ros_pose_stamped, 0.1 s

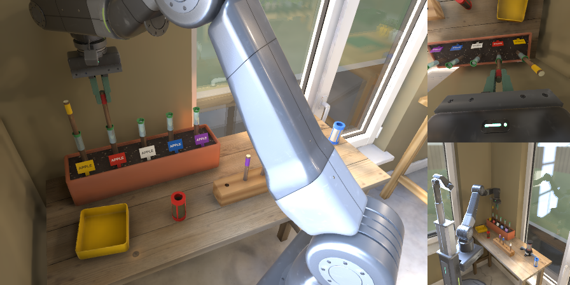R 702 39 287, 0 0 -100, 40 92 0, 12. Base. Camera 64 338 684, 51 -59 -63, -73 -68 4
pose: {position: {x: 0.7023, y: 0.0386, z: 0.2870}, orientation: {x: 0.204, y: 0.979, z: -0.002, w: 0.003}}
gripper: {position: 0.0123}
base: {forward: 0.0000, left: 0.0000, turn_left: 0.000}

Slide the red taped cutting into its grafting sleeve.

pose: {position: {x: 0.7025, y: 0.0385, z: 0.2788}, orientation: {x: 0.204, y: 0.979, z: -0.002, w: 0.003}}
gripper: {position: 0.0103}
base: {forward: -0.0002, left: 0.0000, turn_left: 0.000}
